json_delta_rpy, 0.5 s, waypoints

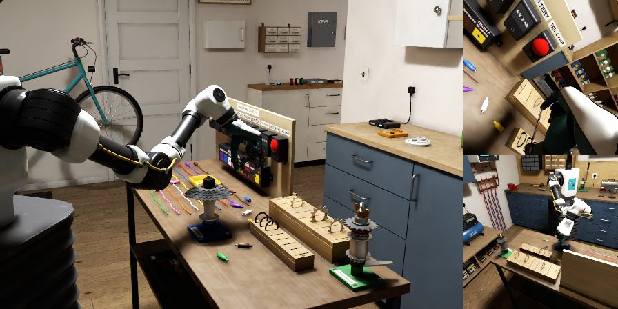R 588 -431 188, -23 -19 -95, 65 -76 -1, 44, tips 15 6 125, 15 86 126, 6 44 70, -10 41 62, -21 39 56. Base. Camera -752 -785 581, 93 28 -25, 29 -96 1

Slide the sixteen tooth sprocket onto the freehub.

{"arm": {"position": {"x": -84.9, "y": 75.8, "z": 29.6}, "rotation": {"roll": -24.5, "pitch": 25.4, "yaw": -7.2}, "grip": 0.42, "thumb": {"thumb_x": 0.1, "thumb_y": 2.6, "thumb_z": 0.1}, "index": {"index_x": 0.1, "index_y": -2.6, "index_z": 0.1}, "middle": {"middle_x": 0.0, "middle_y": 0.0, "middle_z": -0.1}, "ring": {"ring_x": -0.1, "ring_y": -0.1, "ring_z": 0.2}, "little": {"little_x": 0.3, "little_y": 0.0, "little_z": -0.1}}}
